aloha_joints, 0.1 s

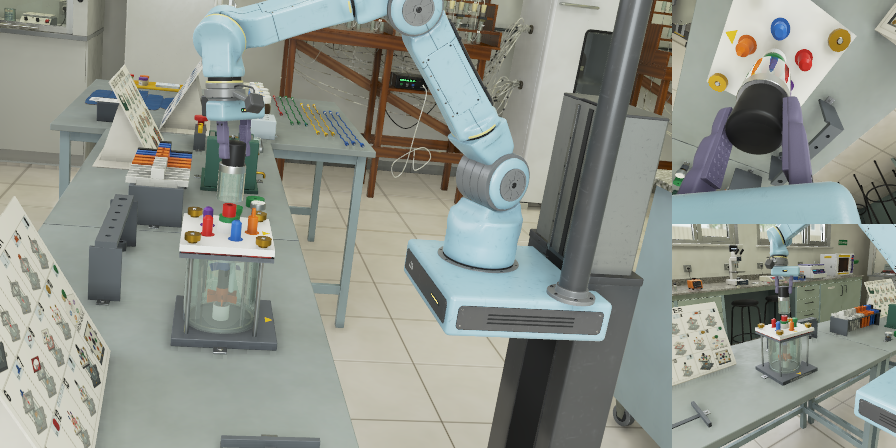R joints -22 34 -19 81 -6 87 21, 596 123 1115, -10 13 -99, 75 67 1, 38. Torso joints 566. Base. Camera 664 1474 1421, -19 -94 -29, -98 16 12
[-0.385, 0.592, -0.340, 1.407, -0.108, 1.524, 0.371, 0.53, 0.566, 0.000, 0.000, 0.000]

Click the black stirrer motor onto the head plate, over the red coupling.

[-0.385, 0.594, -0.340, 1.410, -0.105, 1.516, 0.372, 0.40, 0.566, 0.000, 0.000, 0.000]
